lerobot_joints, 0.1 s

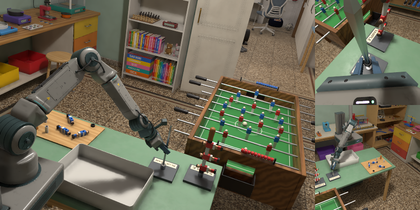R joints 14 57 -35 102 -22 -14 -121, 532 -466 130, 36 -61 -71, -87 -50 -1, 23. Torso joints 575. Base. Camera -711 -593 1011, 87 14 -46, 24 -96 15
{"j1.pos": 14.1, "j2.pos": 56.8, "j3.pos": -35.4, "j4.pos": 102.0, "j5.pos": -22.2, "j6.pos": -14.3, "j7.pos": -121.1, "grip.pos": 21, "t1.pos": 575.0, "forward.pos": 0.0, "left.pos": 0.0, "turn_left.pos": 0.0}

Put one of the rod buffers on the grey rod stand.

{"j1.pos": 13.2, "j2.pos": 63.8, "j3.pos": -36.7, "j4.pos": 100.1, "j5.pos": -19.0, "j6.pos": -18.1, "j7.pos": -119.7, "grip.pos": 13, "t1.pos": 575.1, "forward.pos": 0.0, "left.pos": 0.0, "turn_left.pos": 0.0}
